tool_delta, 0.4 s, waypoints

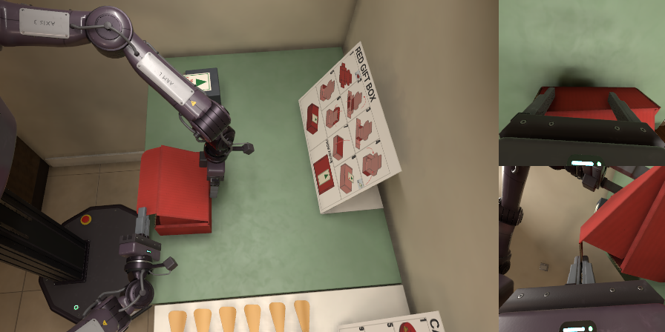R -283 926 330, -5 0 100, 36 93 2, 2. L -111 1000 464, -14 98 -14, 5 -14 -99, 100. Base. Camera 1055, 0 89 45, 100 0 0

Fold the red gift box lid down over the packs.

R525506499500501442498 L500500500500499499500 B500500500
